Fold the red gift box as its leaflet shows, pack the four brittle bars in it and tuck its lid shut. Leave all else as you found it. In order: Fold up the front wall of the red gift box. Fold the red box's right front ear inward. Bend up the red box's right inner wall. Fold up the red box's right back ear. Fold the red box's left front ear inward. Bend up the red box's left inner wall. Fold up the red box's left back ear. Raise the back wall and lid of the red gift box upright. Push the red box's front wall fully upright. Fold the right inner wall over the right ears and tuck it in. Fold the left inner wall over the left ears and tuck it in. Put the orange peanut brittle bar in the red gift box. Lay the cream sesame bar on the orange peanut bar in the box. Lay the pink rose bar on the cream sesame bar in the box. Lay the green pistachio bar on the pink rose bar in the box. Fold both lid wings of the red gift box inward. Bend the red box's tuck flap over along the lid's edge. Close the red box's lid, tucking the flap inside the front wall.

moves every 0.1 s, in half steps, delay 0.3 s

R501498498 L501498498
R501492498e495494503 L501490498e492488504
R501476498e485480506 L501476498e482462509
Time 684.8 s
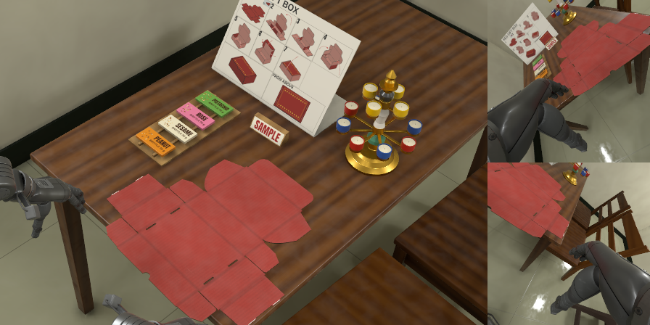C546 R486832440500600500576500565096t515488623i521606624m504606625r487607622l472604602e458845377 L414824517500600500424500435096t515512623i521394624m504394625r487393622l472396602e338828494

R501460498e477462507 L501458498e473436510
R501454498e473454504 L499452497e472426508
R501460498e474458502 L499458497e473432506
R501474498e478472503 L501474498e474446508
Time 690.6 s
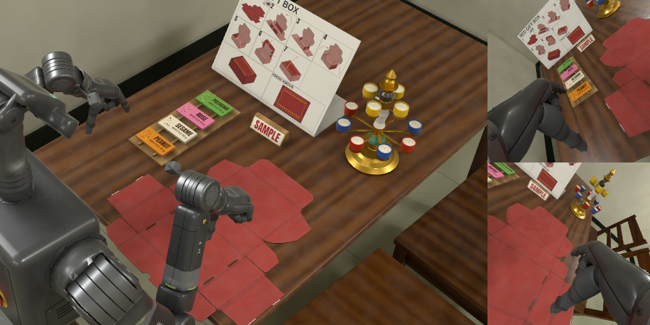C546 R509823518500600500572500569072t515488623i515605624m507543575r490540567l478539560e480835454 L433815591500600500428500431072t515512623i515394624m506456574r490460566l479461560e351810567

R428552474510510489500t500511501i500488501e490524415 L560546440499556502500t500489501i500512501
R416562468511510487500t500511500i500487496 L570554428501566503500t500487500i500512500
R411564468511510487500t500511495i500487489 L571556427501568503500t500492501i500508501r500500499l500500499
R413564469510510489500t500512488i501486483 L571554427499568502500t500499500i500502500r500501500
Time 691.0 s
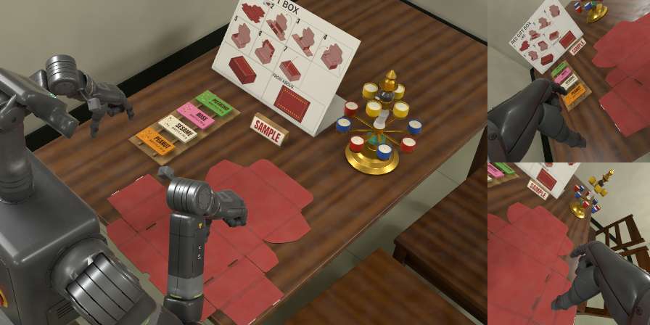C546 R504826516503600502574496567061t515495624i516598625m507543575r490540566l479539560e485835448 L438818587499600499419499442061t515505624i516402625m506456574r490460566l479461560e352811567

R413566469512512489500t501512484i500495492 L573556427500568500500t500498500i500501500r500501500
R415566470513512487500t500505490i500497493e440508419 L575556428500568500500
R421564472511510487500t500503495i500500499e449502430 L575554428499568502500
R432560477508510488500t499502500i500497499m500500499r500500499l500500499e458498444 L575554428499568502500r500499500
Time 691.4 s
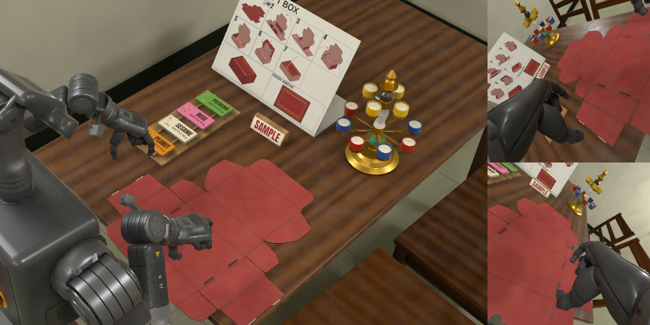C546 R487839511513599509578485561036t516511617i516579611m507543575r490540566l479539560e475841431 L451829573497600501401497484049t515497625i516411626m506456574r490460566l479461559e359815566

R451558484507508492500t500500499i500500499e468496456 L573556427499568502500
R478560495t500501500i500498499e489496471 L572556429500568500500
R497554501t500505500i501495498m500500498r500500498l500500498e502498482 L568552434500566500500
R506532502t500500498i500500499m500500501r500500501l500500501 L562548440499560502500
